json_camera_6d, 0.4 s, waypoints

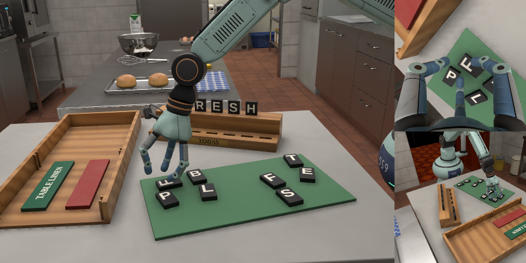R -86 93 912, -27 93 24, 89 15 43, 47, tips 0 -32 147, 27 16 146, -28 16 146. Base. Camera 481, -4 -93 -37
{"arm": {"position": [-0.086, 0.093, 0.912], "rotation": [-0.368, -0.332, 0.869, 0.889, 0.149, 0.433], "gripper": 0.047, "thumb": [0.000, -0.032, 0.147], "index": [0.027, 0.016, 0.146], "middle": [-0.028, 0.016, 0.146]}, "base": [0.000, 0.000, 0.000]}

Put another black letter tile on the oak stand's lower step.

{"arm": {"position": [-0.083, 0.121, 0.926], "rotation": [-0.356, -0.333, 0.873, 0.893, 0.155, 0.423], "gripper": 0.047, "thumb": [0.000, -0.031, 0.146], "index": [0.028, 0.016, 0.147], "middle": [-0.028, 0.016, 0.147]}, "base": [0.000, 0.000, 0.000]}
